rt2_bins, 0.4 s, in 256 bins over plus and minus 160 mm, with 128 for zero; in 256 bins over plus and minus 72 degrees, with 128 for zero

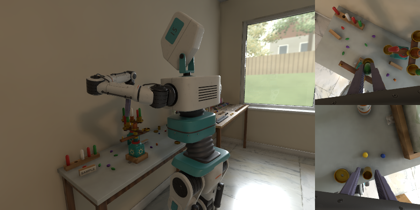R 339 -275 29, 0 1 -100, -30 -95 -1, 44. L 426 198 296, 11 11 -99, 73 -69 0, 19. Base. Camera -534 737 528, 75 -64 -16, -65 -76 -4

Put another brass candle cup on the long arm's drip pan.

0 128 128 128 128 128 128 255 128 128 113 128 128 128 227 128 128 128
